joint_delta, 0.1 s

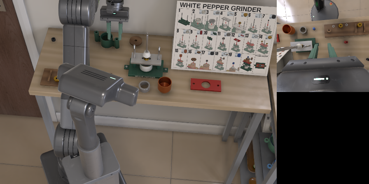R joints 30 43 63 -1 96 -1, 464 -307 187, -35 19 -92, 48 88 0, 32. Torso joints 467. Base. Camera -630 86 1372, 54 -25 -80, -41 -91 1

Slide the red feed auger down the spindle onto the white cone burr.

R461514529518455537500 B500500500
